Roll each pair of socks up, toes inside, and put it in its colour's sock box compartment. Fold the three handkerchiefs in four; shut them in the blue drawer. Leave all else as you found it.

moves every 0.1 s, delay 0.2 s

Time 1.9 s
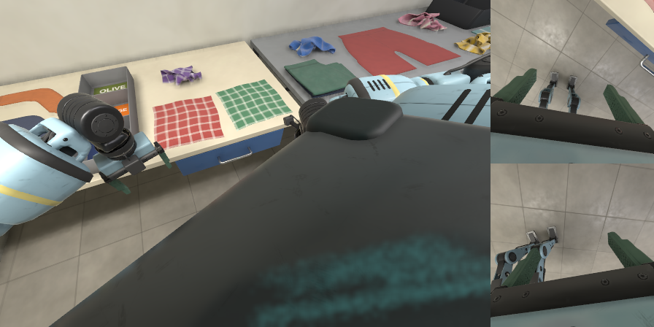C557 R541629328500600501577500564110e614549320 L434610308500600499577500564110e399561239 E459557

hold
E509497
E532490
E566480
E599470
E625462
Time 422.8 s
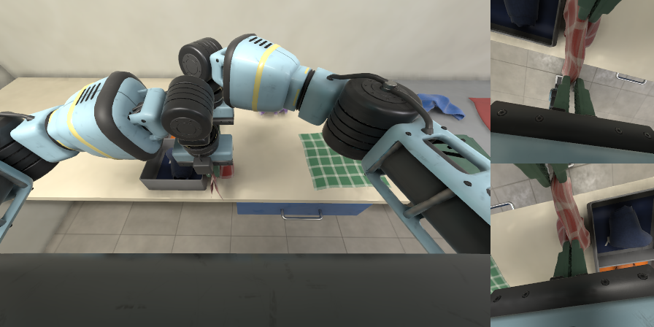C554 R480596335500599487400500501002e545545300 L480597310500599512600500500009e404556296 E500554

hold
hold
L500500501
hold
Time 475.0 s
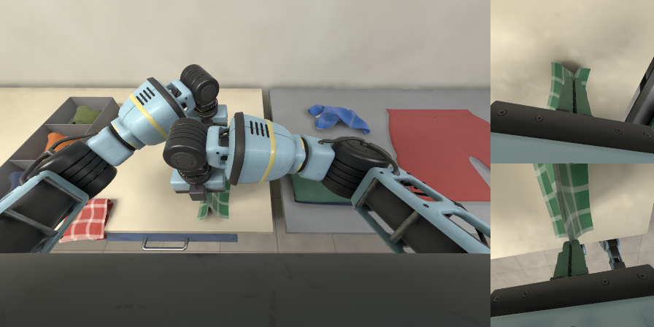C554 R475612301500600499600500501002e551569297 L474613359500598518600500501002e419572297 E500554

R499480489499502500500e497482504 L500481489
R499484491e498483504 L500485491500501500500
R499489493e498485503 L500489493
R500495496500500500500 L500495496
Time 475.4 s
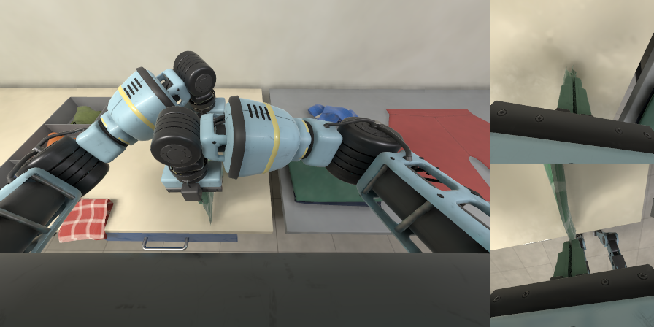C554 R474602296500600499600500499002e550558300 L474603354500598518600500500002e416569297 E500554

R500498499
hold
hold
hold
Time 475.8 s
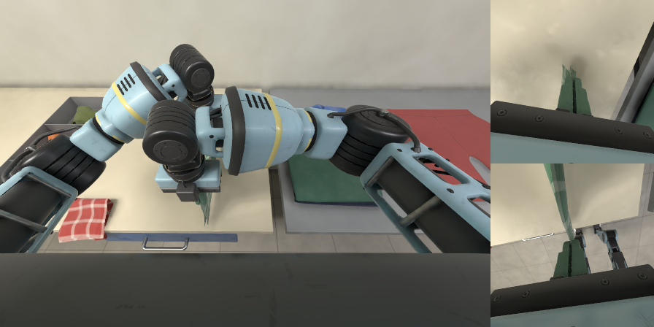C554 R474600295500600499600500499002e550556300 L474601352500598518600500499002e415569297 E500554

hold
hold
hold
hold
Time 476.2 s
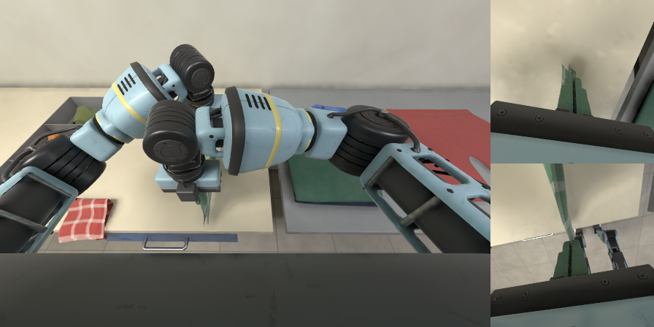C554 R474600295500600499600500499002e550556300 L474601352500598518600500499002e415569297 E500554

hold
hold
hold
hold
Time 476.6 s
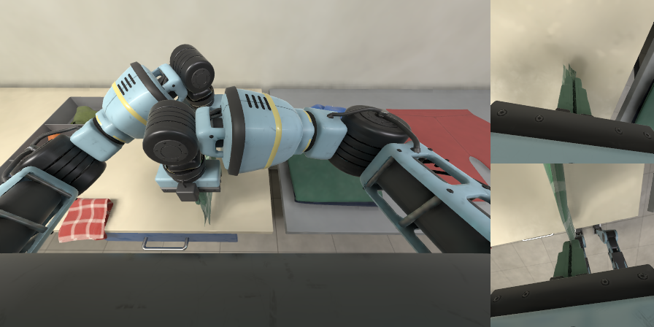C554 R474600295500600499600500499002e550556300 L474601352500598518600500499002e415569297 E500554

hold
hold
hold
R501503500 L501503500500501501500
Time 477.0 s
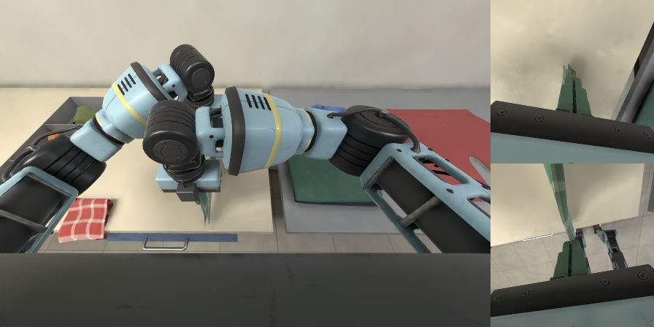C554 R474600295500600499600500499002e550556300 L474601352500598518600500499002e415569297 E500554

R502507500501500501500 L503507500
R504512500 L506512500499500502500
R506515500500500502500 L507514501499500503500
R508515500500500503500 L508514501500500503500
R509514500500500503500 L510514500500500502500
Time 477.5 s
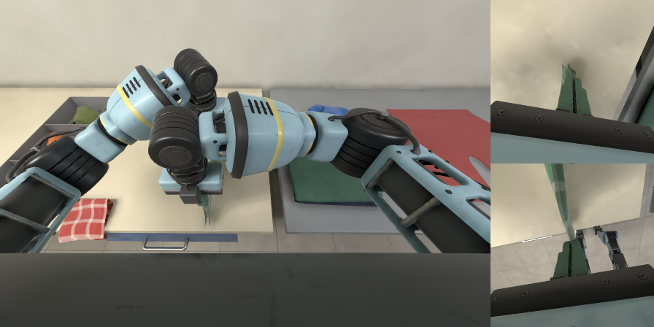C554 R475604295499600500600501499002e553559300 L476605352498598517600502499002e418570297 E500554

R510513499500500502500 L511513500500500502500
R512512499500500502500 L512512500500500502500e511500502
R513511500500500502500 L512511500500500503500
R513510500500500502500 L513510500
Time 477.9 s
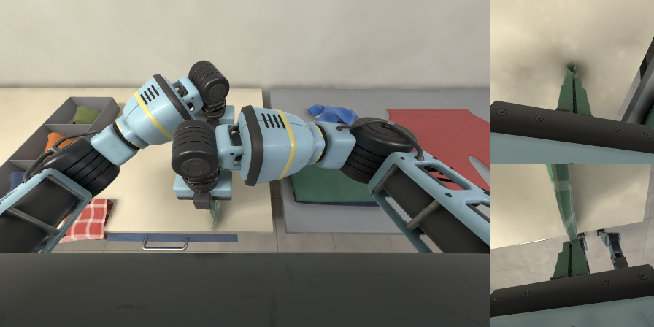C554 R479610294495600500600505499002e559563300 L480610352495598517600506498002e423572298 E500554

R513511500500500502500 L513511500501500502500
R513512500500500503500 L513512500501500502500
R513512500500501503500 L513512501501500503500
R513511500500500502500 L513511501
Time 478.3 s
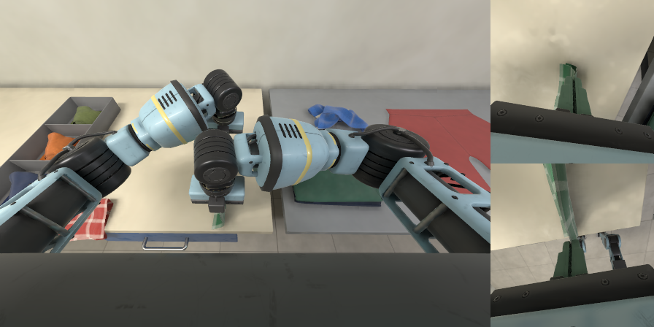C554 R485615295492600500600508499002e567567298 L486615352491598518600509499002e428572298 E500554

R513511500500500502500 L513511501501500502500
R512511500500500502500 L512512500501500503500
R512511500500500503500 L512511500501501503500
R512511500500500503500 L512511500501500503500
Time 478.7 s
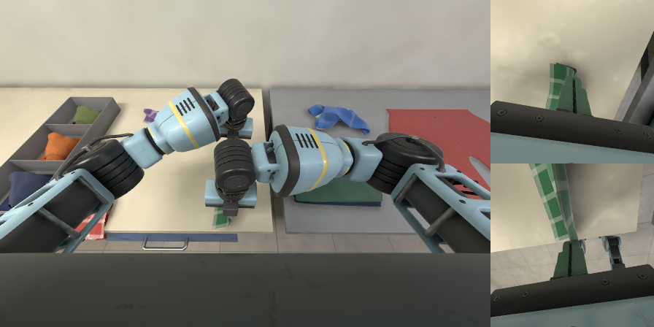C554 R490619295489599501599511499002e573569297 L490619352489598518599512499002e433573298 E500554

R513512500500500502500 L513511500501500502500
R513512499499500502500e517503495 L513512500501500502500
R512512499499500502500 L512511500501500502500
R512511499500500502500 L512512500501500502500
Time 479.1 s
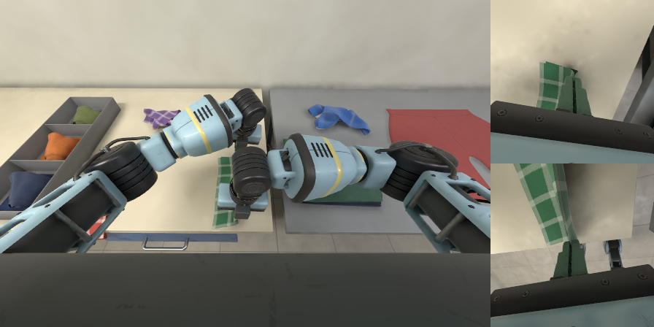C554 R496625294485599501599515499002e582573294 L496625352484597520599516499002e442575298 E500554

R512512499500500502500 L512512500501500502500
R513512499500500502500 L513512500501500502500
R512512498500500502500 L513511499500500502500
R513510497500500502500 L512511497500500502500
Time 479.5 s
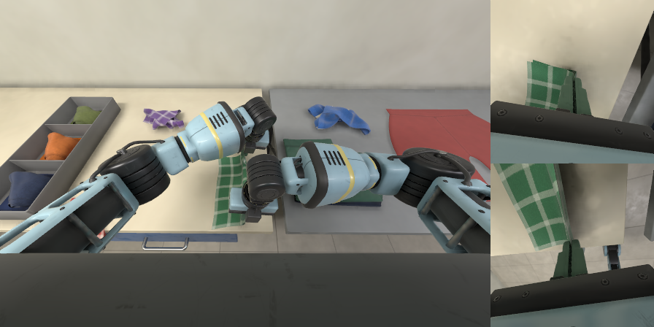C554 R501630294482598500598518499002e589575291 L502630352481596521598519499002e449575296 E500554

R513509495 L512510495
R513508492 L513508492
R510505488 L511504489
R507502486 L507502487
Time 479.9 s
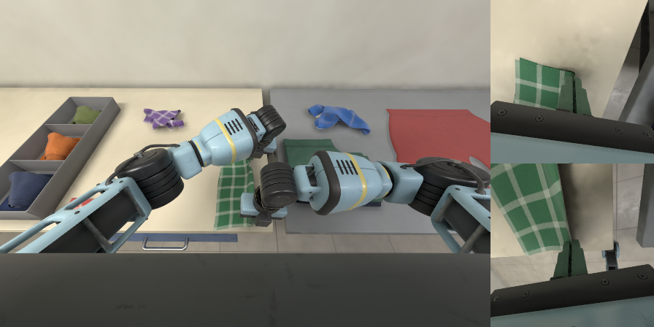C554 R506633293480598500598520499002e594576288 L506634351479596521598521499002e455576295 E500554

R503500487 L503501488
R501500490 L501501490
R501500495 L500500495e496499501
L500500498
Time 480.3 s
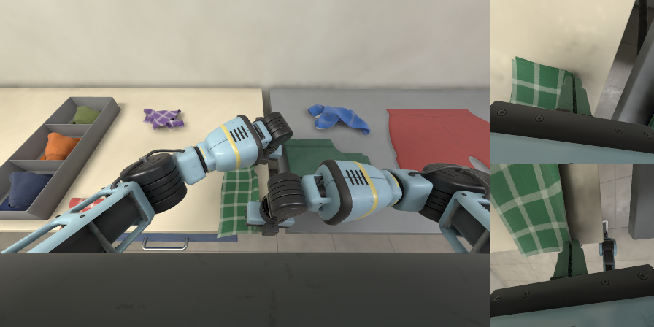C554 R509635287479598501598521499002e597578285 L510635345480596521598521499002e455579294 E500554

R500500499
hold
hold
R501500498 L500500498
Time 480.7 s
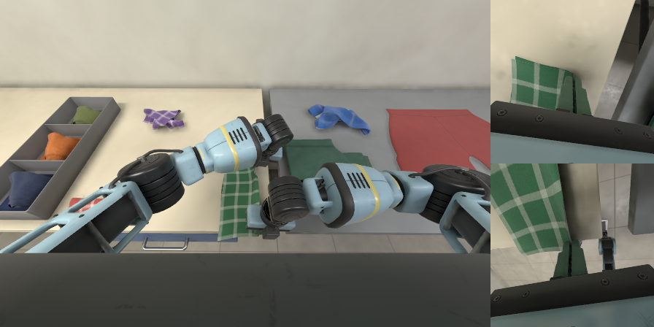C554 R509635286480598500598520499002e597578285 L510635344479596521598521499002e454578294 E500554

R502500496 L501500497500501500500
hold
L501500499
hold
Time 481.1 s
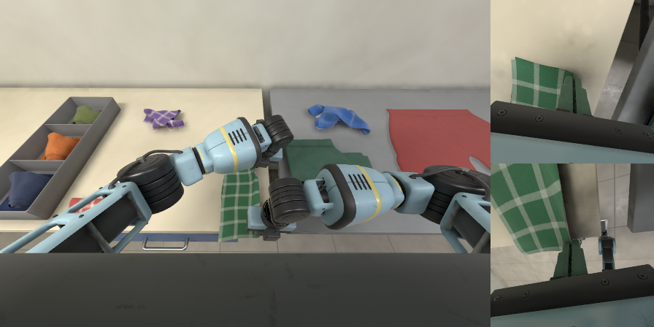C554 R510635285480598501598520499002e598578285 L510635343480596521598521498002e454578294 E500554

hold
R502499500500500498511 L502500501500499496511
R504498500500500495524 L505499501500499493524
R505498500500500493500 L505499500500499493500
R506499501500500493500 L505499500500500494500
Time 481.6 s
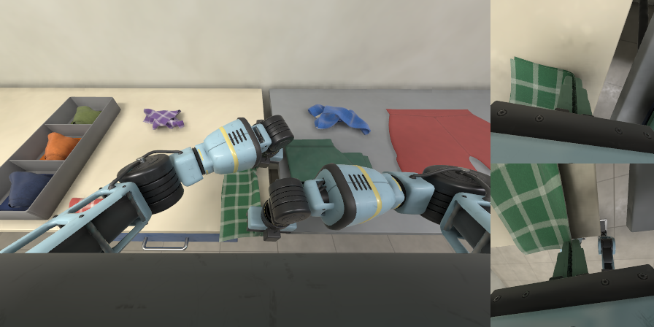C554 R510635285482598500598518499017e597578286 L511635343483596521598518499017e452579294 E500554

L503499500500500496500
hold
hold
hold
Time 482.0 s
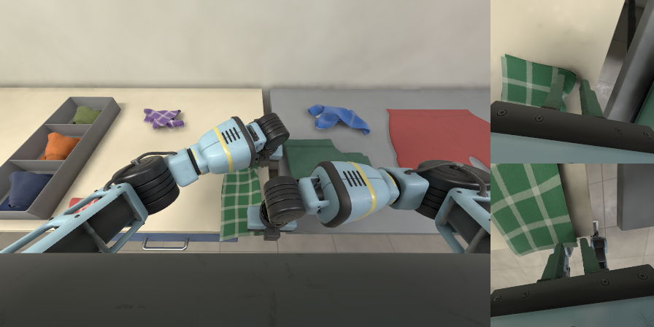C554 R512634285489599500599511499026e595577287 L513635343490597521599511499026e451580294 E500554

L500501500
R501500500500500499503e499496502 L501501500500500499503
R505499499500500496500 L506500500501500496500
R509496500500500493507 L510497500501501493507
R508486500500500492500 L508487500500501492500
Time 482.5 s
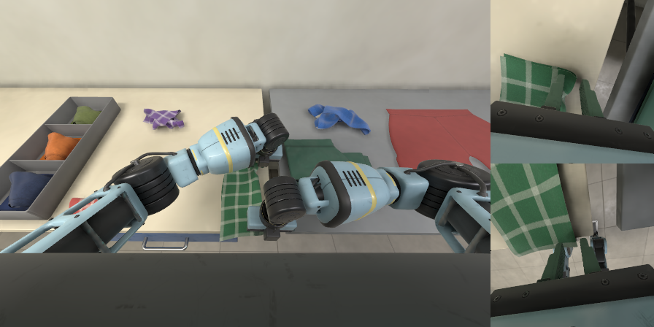C554 R512634285490600500600510499029e594576288 L513635343491597521600509499029e450580294 E500554

R504476500500500492503 L504475500498501493503
R500471501500497493500 L499470500498503496500
R499473501501494495500 L495472498498506499500
R500480502503489496500 L491480494499510502500
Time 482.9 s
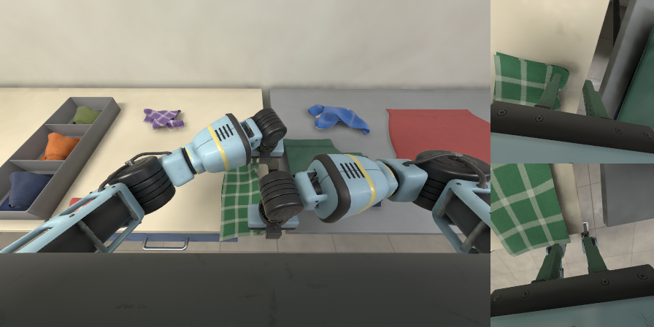C554 R515627285502600500600498499037e590571292 L516628343502598520600499498037e447579295 E500554

R501488502504485496500 L488487490501515505500
R502492502504483496500 L484491487502517507500e479495504
R503493503504482496500e496486506 L481492483503517507500
R503494504504482497500 L479494480502517507500
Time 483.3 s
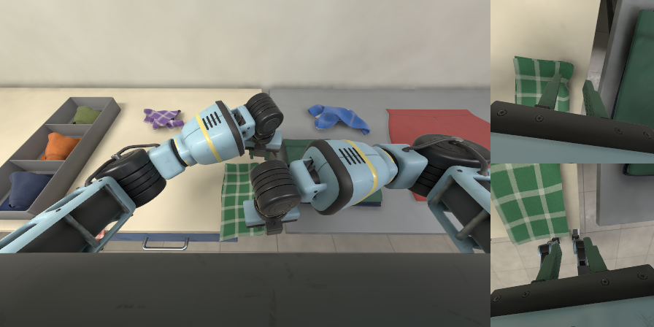C554 R515619286507600505598492517037e587566295 L511620340501598520598503480037e440577297 E500554

R502494503504482497503 L478494478502517506503
R503496503504483496500 L478495477502517506500
R503496504504483496500 L478496477502517506500
R503497503504482496500 L479497477502517507500
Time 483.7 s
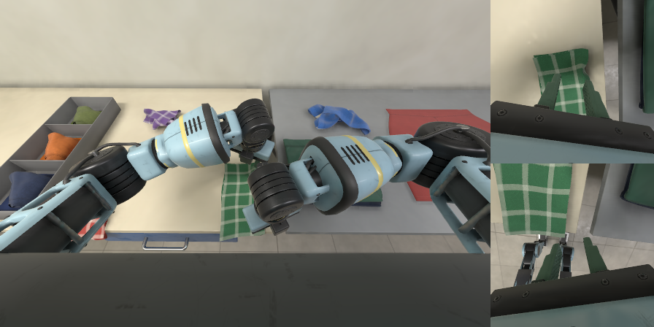C554 R516617287510599513590485541040e586560297 L502617331498597524589513456040e428576297 E500554

R503498503504482496500 L480498478502517507500
R502499504505483497500 L483499480503516506500
R501499504506483497500 L485499483504516505500
R500499505507484498500 L487500484506516504500
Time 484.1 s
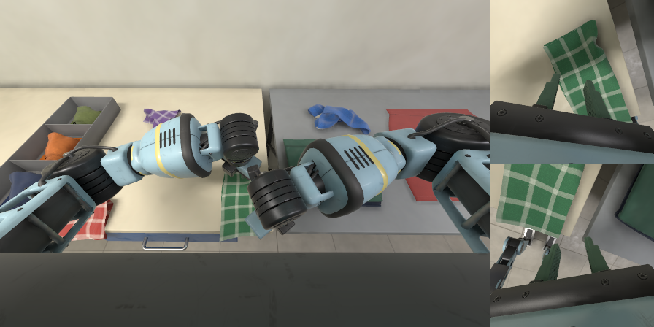C554 R518615289512597522575477562040e585557298 L493616322495596529573523436040e419575295 E500554

R500501505508484499500e501491501 L489501485507516502500
R499502506508484500500 L490502486507516501500
R498502508508484500500 L490502487508516502500
R498503508508484499500 L491503486508516502500e480496494
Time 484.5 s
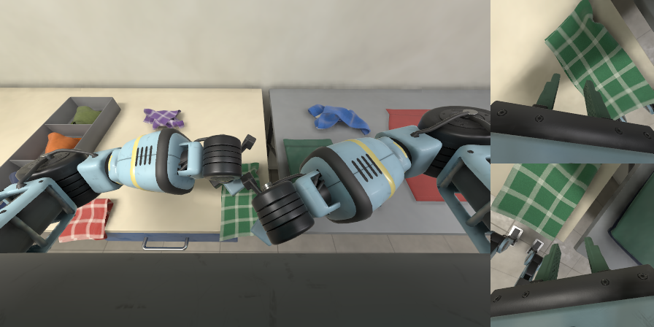C554 R518616291507593535557467575040e586554298 L487616315499592539555533423040e409575293 E500554

R498504508509484499500 L492504486508516501500e479496493
R497504509509484500500 L492505487508516501500
R496505510508484500500 L492506487508516502500
R496506510508483500500 L493506487508516502500
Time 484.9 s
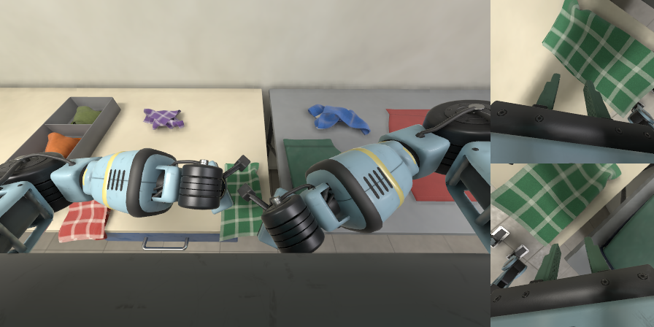C554 R517617294500589546539458582040e587553298 L484617310507587548537542417040e403573291 E500554

R496507510509483499500 L494507487508516501500
R496508510509484499500e505496499 L495509487508516501500
R496509510508485500500e506496498 L495509487508515502500
R496507508506487500500 L497508489506512501500
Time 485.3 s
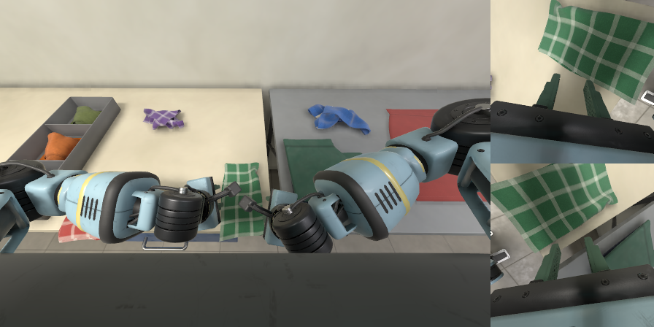C554 R515620299487582556516446582040e590551297 L480620304520581556514554417040e392574285 E500554

R497506506505491500500 L499506493504509501500
R499503504503495500500 L499503496502505501500
L499501499501502500500
hold
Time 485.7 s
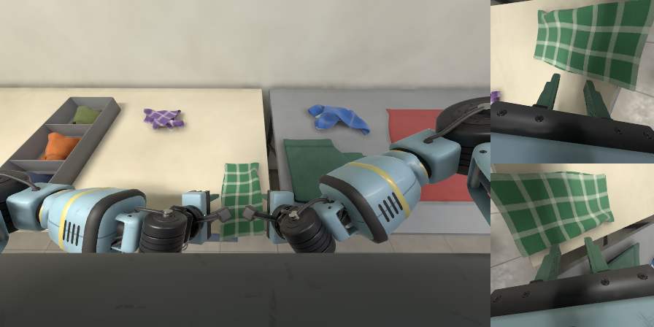C554 R514623302477576560502438579040e592551296 L479623300528576558499561421040e388574282 E500554

hold
B499500500
B491501500
R500500499 B476503501
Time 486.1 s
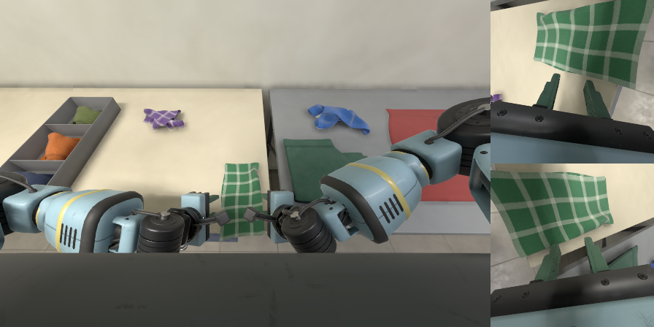C554 R514623302477576560501438579040e592551296 L479623300529576559499562421040e388574281 E500554

B460504501
B451504501
L500498496 B451504501
B459504501
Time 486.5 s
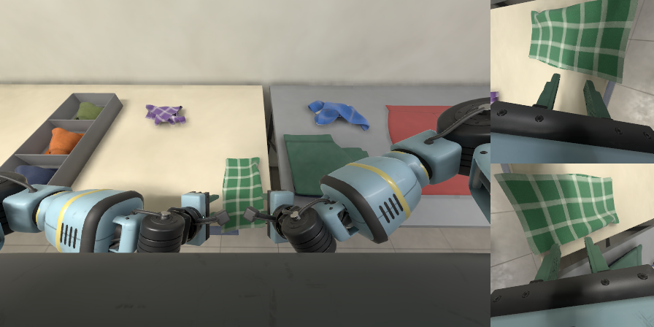C554 R514623302477577560501438579040e592551293 L479623300528576558499561421040e387574278 E500554

B474503501
hold
hold
hold
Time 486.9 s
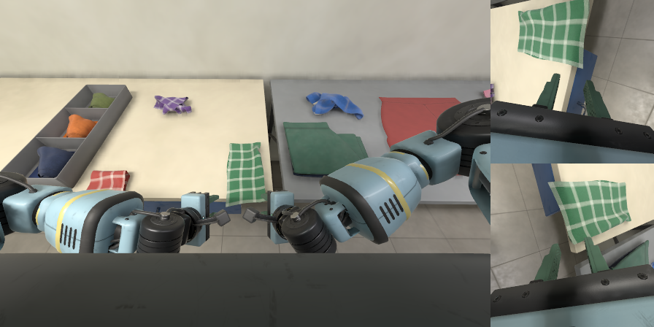C554 R514622302477576561501438578040e592551297 L479623300528576559499562421040e388574283 E500554

hold
hold
hold
hold
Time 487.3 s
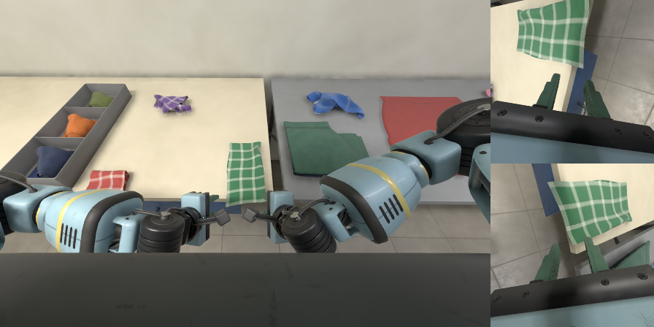C554 R514623302477576560501438579040e592551296 L479623300528576559499561421040e388574281 E500554

hold
hold
hold
R501502500503500500500 L500502500503500500500
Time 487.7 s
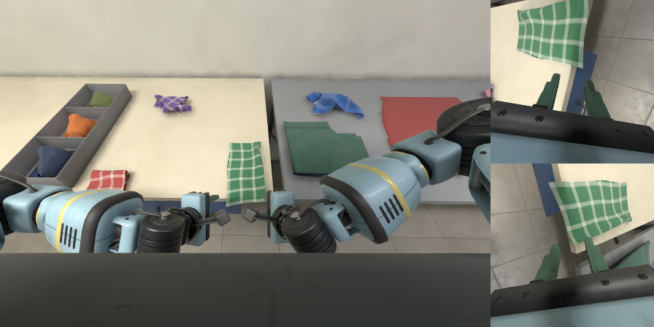C554 R514623302477576560501438579040e592551296 L479623300528576559499561421040e388574281 E500554

R501505500507500500500 L501505500507500500500
R501509498510500500500 L501509498511500500500
R502510498513500500503 L501510498513500500503
R502510498515500500500e492530496 L501510497514500500500
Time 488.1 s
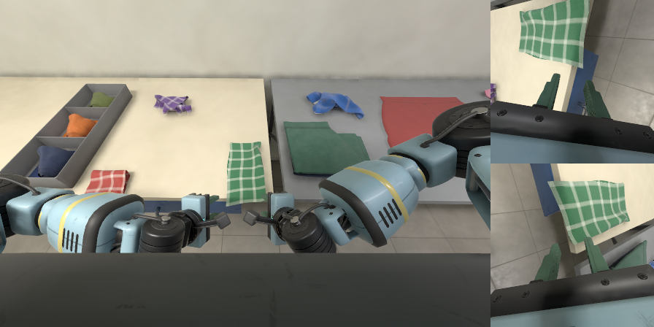C554 R514624302477573564501435576040e591553296 L479624300529573562499565424040e388576281 E500554

R502510498515500500500e496535492 L501510498515500500500
R502511498515500500500e499537488 L501511497515500500500
R502510498515500500500e500536486 L501510497515500500500
R502510497515500500500e501534485 L502510497515500500500
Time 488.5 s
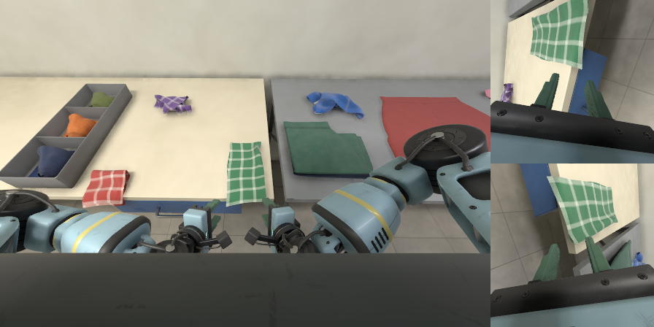C554 R515628301477559577501421561043e588565295 L480628299529559576499579439043e390584277 E500554

R502510497515500500500e501532484 L502510497515500500500
R502510497515500500500e501530483 L501510497515500500500
R502509497514500501500e501528483 L501510496515500500500
R502508497511500501500e501522485 L501508497512500501500
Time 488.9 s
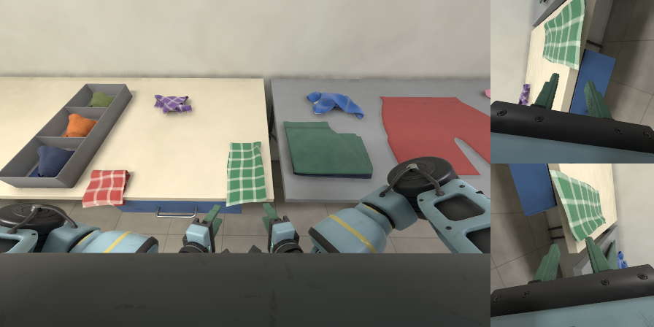C554 R516633300477538590500408539043e589583286 L481633297529538588500592461043e394593272 E500554

R502505498509500500500e501515489 L501505498508501500500
R501502499e500507494 L500502499504500500500
hold
hold
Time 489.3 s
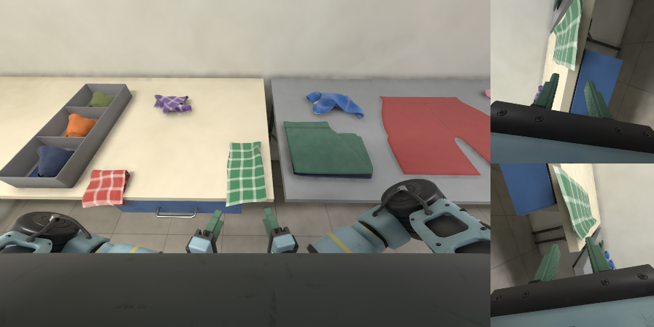C554 R516636299477524594500403524043e589590282 L481636296529524593500597475043e396597271 E500554

hold
R499501503500501500500 L502501503
R498501506500502500497e502504496 L505501506
R498501509500503499500e504506494 L507501509500499500500
R499501511500503499500e503505495 L508502511500499500497
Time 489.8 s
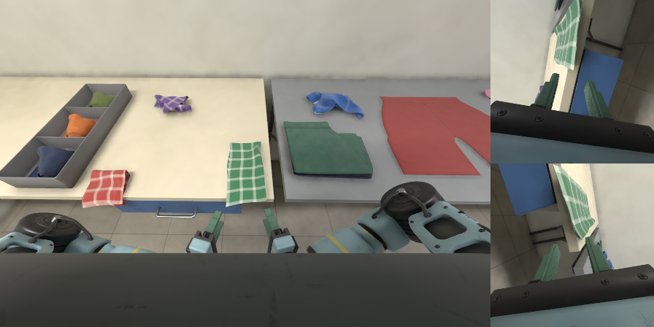C554 R516636300478523595500403524043e589591281 L481637297529523593500597476043e397597271 E500554

R498500512500503499500e501504496 L508502512500499500500
R497500513500503500496e501504496 L507501513500499500500
R498500513500503500500e500504496 L506501513500499501500
R499500514500503499500e501504496 L506500513500499501500
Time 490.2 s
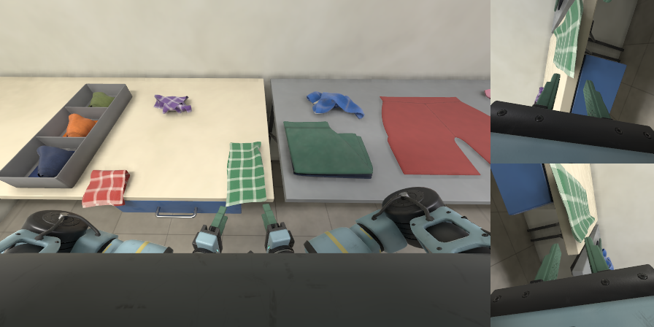C554 R516636304482524596500403524040e590592279 L484637301528523593500597476040e400597272 E500554

R498500514500502499500e503505495 L506500514
R498500514500502499496e504505493 L505500513500500500496
R499500512e503503496 L502500511
R500499508 L501500508
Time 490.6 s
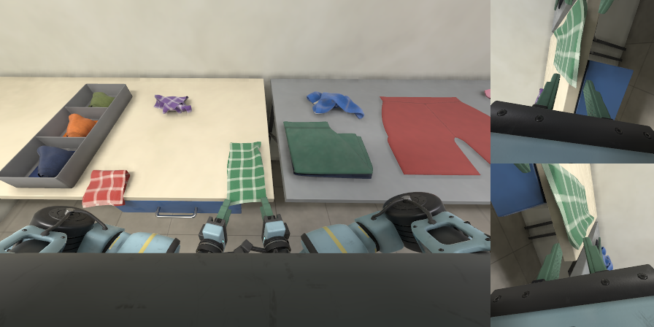C554 R515636310487524596500403524032e591595277 L488637307526523594500597476039e403596275 E500554

R500500504 L501501504
hold
hold
hold
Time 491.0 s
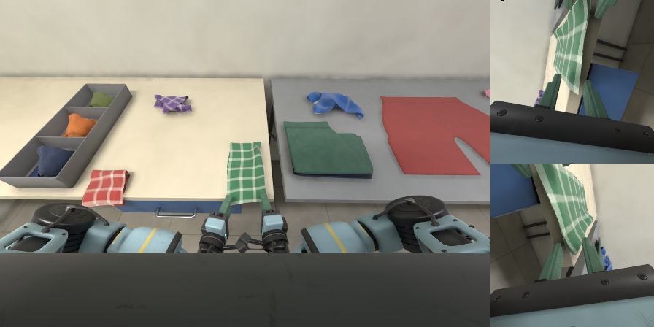C554 R515636313488524596500403524032e591595277 L488637310526523594500597476036e404596276 E500554

R500500500500500500496 L500499500500500500495
R500500499500500500488 L499499500500499500485
R500500499 L499499499
R500500500500500500492 L500499498500500500491
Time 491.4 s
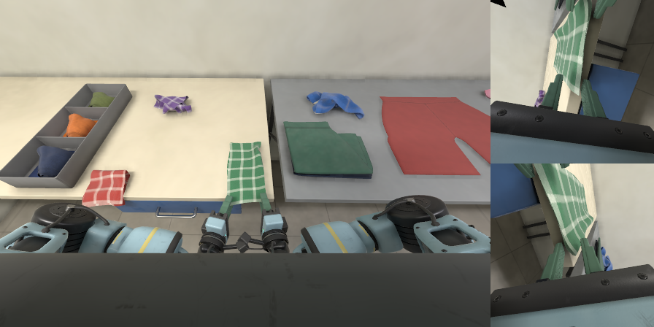C554 R515636313487524596500403524022e591595277 L488637310526523594499597476024e404596276 E500554

R500501499
R500500500500500500494 L500499499500500500495
R500502499 L500500499
R500502499500500500495 L500501499500500500495
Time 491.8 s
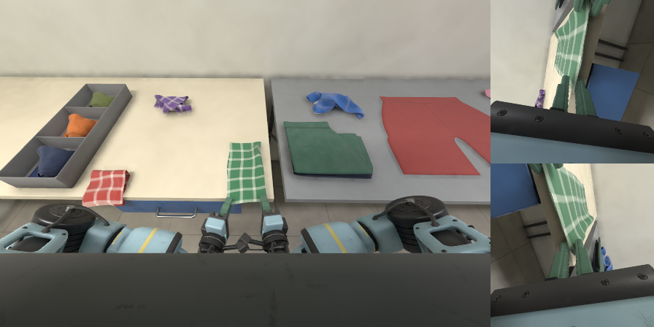C554 R515636313488524596500403524003e591595276 L488637309526523594500597476003e404596276 E500554

R500503499
L500501499
L500501499
hold
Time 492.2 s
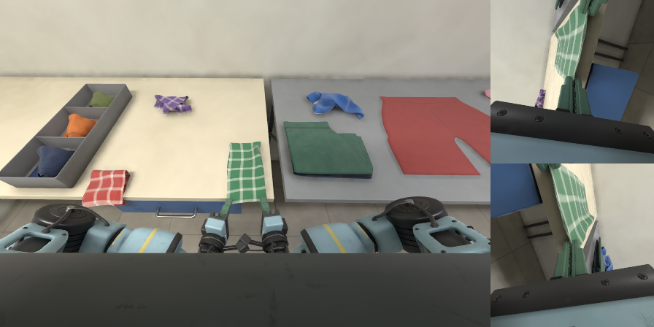C554 R515637313488524596501403524002e591595276 L488637309526523594500597476002e404596276 E500554

hold
R500499499497500500500 L500498499497500500500
R500495498494500500500 L500494498494499500500e498494504
R500489497491500500500 L500490497490499500500e496490506
R500486496488500500500 L500486496488500500500e494489506
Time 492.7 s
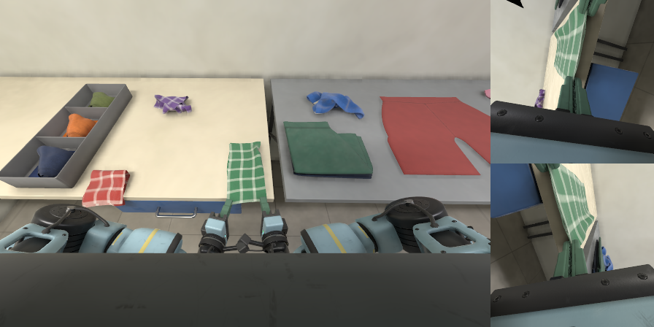C554 R515636312488526596501404527002e592595276 L488636309526526593500596473002e403595276 E500554

R500486495487500500500 L500485496487500500500e493489506
R501486496487500500500 L500486496488500500500e494489506
R500485496487500500500 L500486496488500499500e495489506
R500486496487500500500 L500486496487500499500
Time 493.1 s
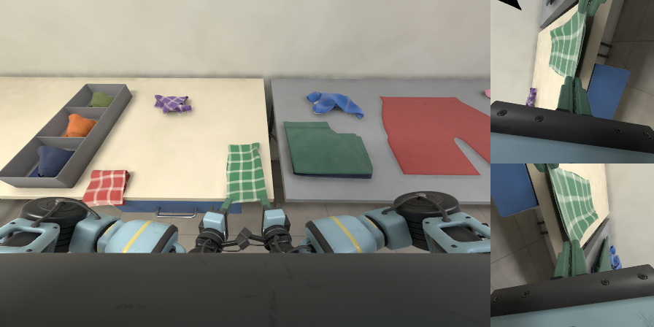C554 R515631311488542590501410543002e595590279 L488631307525542587499590457002e401591279 E500554

R500486496487500499500 L500486496487500500500
R500486496487500500500 L500486496487500500500
R500486495487500500500 L500487496487499500500
R500487495488500500500 L500487496487499500500
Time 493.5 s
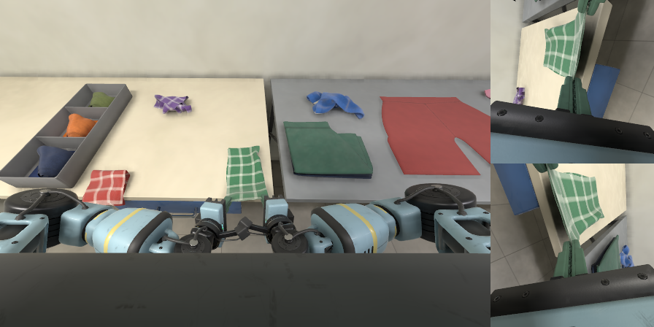C554 R515625309488557581501418557002e596587280 L488626305526555579500582443002e399587281 E500554

R500487496488500500500e501487508 L501486496487500500500
R500487496487500500500 L500486496487500500500
R500486496487500500500 L500487496487500500500
R500487496487500500500 L500488496487500500500
